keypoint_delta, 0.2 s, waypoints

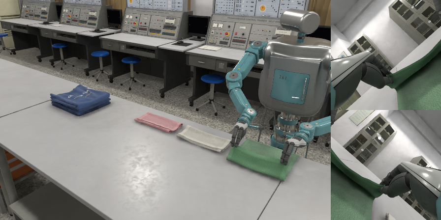R 332 722 1152, -39 71 -59, -39 -71 -59, 0, tips 16 35 125, 22 48 125, 5 46 125. L 513 722 1014, -47 71 -53, 47 71 53, 0, tips 16 -33 125, 22 -49 125, 4 -46 125. Base. Camera 1598, 0 42 91, 100 0 0

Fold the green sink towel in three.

R512512517t503536482i496477487m500490494 L513513516501503502497497497t503465483i496525487m501511493 B500500500
